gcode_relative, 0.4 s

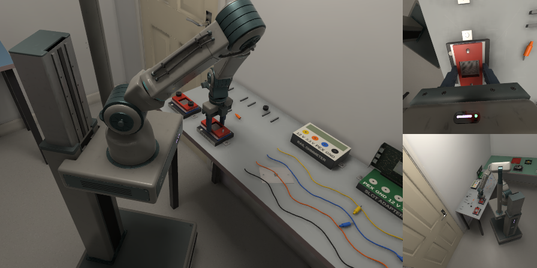R 285 288 846, 0 1 -100, 65 76 1, 57. Base. Camera 382 -634 1617, -12 74 -66, 98 19 4

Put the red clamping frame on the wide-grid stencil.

G91 G1 X-0.3 Y0.1 Z0.1 A-0.2 B0.0 C0.0 S72.5
